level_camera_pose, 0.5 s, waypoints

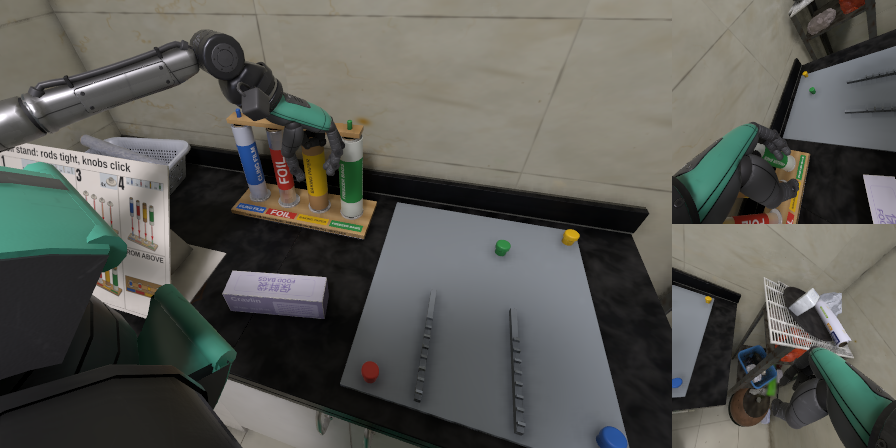R 464 215 -16, 0 100 0, 76 0 65, 11, tips 14 28 124, 15 65 125, 7 44 74, -10 41 66, -22 39 60. L -53 312 466, -1 100 3, -92 0 -40, 35, tips 15 -22 124, 23 -72 126, 6 -72 126, -10 -40 66, -21 -39 60. Base. Head 42 40. Camera 1346, -4 69 73, 100 5 0
R616554246500600500576500565011t500500500i500500500m500500500r500500500l500500500 L487578367499600503408500460035t500500500i500500500m500500500r500500500l500500500 B500500500 E500500

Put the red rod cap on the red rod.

Rt499500500i500500501r500500499 L497594335501600501402500521035i500499500
